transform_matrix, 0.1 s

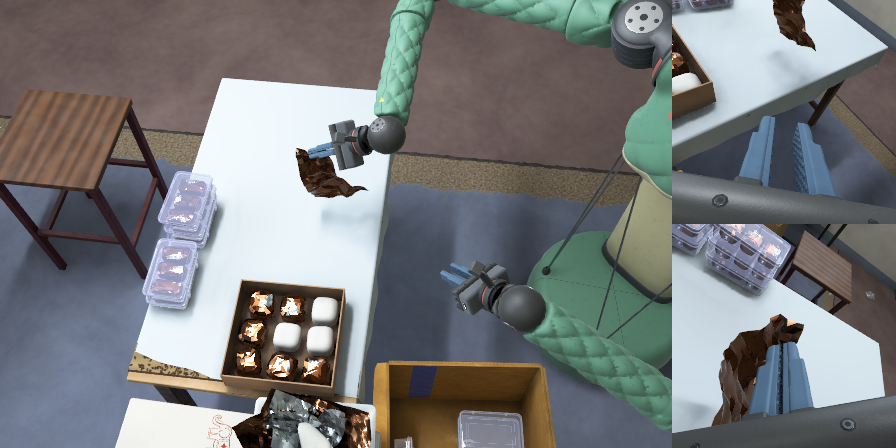R 766 -586 985, 56 -65 -52, -27 -73 62, 2. L 733 -125 1005, 3 -85 -53, -100 -3 0, 18. Camera 1296 302 2294, -29 -45 -85, -80 60 -4
right matrix: 0.782 -0.275 0.559 0.766 0.205 -0.734 -0.647 -0.586 0.588 0.621 -0.518 0.985; gripper: 0.002
left matrix: 0.015 -1.000 0.027 0.733 -0.531 -0.031 -0.847 -0.125 0.847 -0.001 -0.532 1.005; gripper: 0.018

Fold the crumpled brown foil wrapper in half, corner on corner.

right matrix: 0.786 -0.218 0.578 0.730 0.299 -0.685 -0.664 -0.613 0.541 0.695 -0.474 0.972; gripper: 0.004
left matrix: 0.015 -0.999 0.028 0.733 -0.532 -0.032 -0.846 -0.125 0.847 -0.002 -0.532 1.004
